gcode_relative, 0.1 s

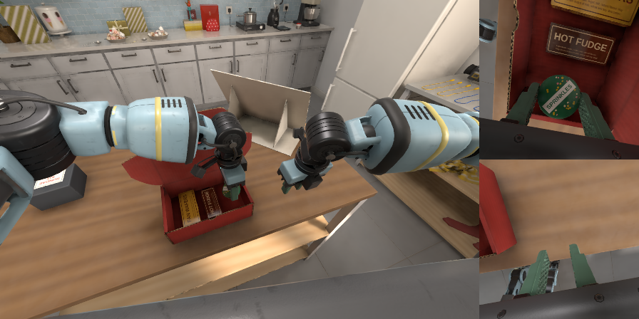R 418 -188 123, 17 5 -98, 24 -97 -1, 30. L 458 -18 89, -1 0 -100, 97 25 -1, 55. Base. Head -7 46. Camera 148 -9 534, 69 -8 -72, -11 -99 0

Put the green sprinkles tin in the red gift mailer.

T2 G91 G1 X-0.5 Y-0.1 Z-15.0 A0.0 B0.0 C0.0 S50.9
